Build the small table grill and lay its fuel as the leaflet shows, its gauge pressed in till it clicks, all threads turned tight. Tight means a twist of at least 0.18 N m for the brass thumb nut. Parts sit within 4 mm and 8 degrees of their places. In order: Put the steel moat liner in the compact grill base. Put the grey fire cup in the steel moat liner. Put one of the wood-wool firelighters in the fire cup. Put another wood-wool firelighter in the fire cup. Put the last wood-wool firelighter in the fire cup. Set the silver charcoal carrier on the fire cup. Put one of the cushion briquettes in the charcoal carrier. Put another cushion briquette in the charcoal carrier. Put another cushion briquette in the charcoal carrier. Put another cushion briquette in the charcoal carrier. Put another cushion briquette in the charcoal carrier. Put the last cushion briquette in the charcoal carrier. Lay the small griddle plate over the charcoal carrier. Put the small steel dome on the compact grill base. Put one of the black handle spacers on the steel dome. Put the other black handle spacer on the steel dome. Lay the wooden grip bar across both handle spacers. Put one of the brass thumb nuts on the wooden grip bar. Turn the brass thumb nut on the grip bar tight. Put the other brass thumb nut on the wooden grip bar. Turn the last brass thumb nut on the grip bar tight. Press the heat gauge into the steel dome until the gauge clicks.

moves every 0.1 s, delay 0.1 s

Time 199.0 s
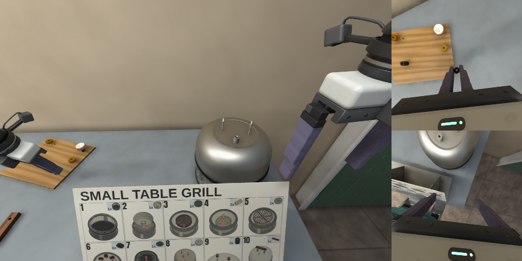C539 R558563297500600500599500516128e619505254 L380621341506596527597501477017e365541250

Re500500500 L561473505e507493521
L562473505e510491526
L562473505e512492529
L562473505e517490534
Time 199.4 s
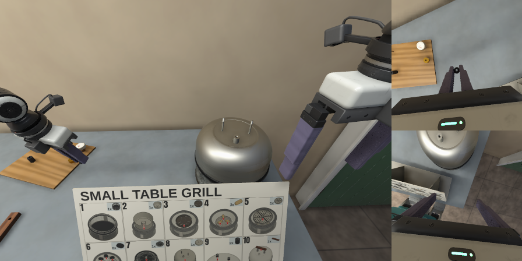C539 R558563297500600500599500516128e619505254 L407609343506596527598500478017e368538258

L561473505e520487535
L561473505
L561474505
L561473505
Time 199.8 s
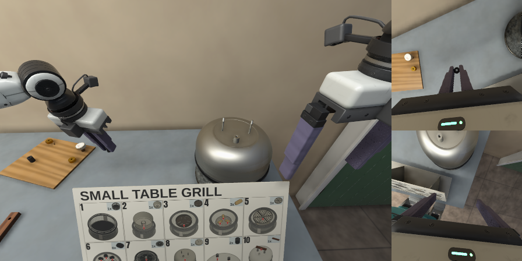C539 R558563297500600500599500516128e618505254 L433597345506596527598500478017e377533274

L562473505500499500500
L562473506e541480533
L561473506e544479529
L561473505e547480525
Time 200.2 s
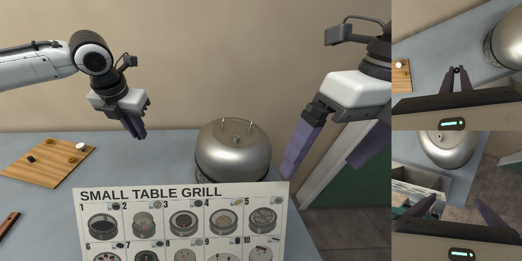C539 R558563297500600500599500516128e618505254 L460585347505596527598501479017e393526290

L561473505501500499500
L561473505
L561473505
L560473505
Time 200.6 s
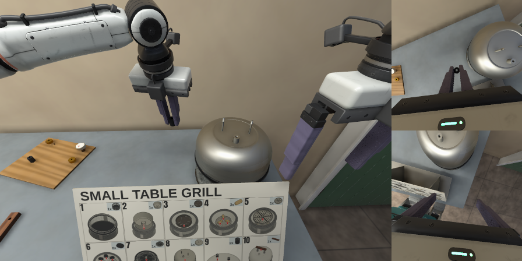C539 R558563297500600500599500516128e619505254 L487573349505596527598500479017e416518300

L559475505e559485503
L555486505e557490500
L548497504501499500500e550498498
L533511503e532505499
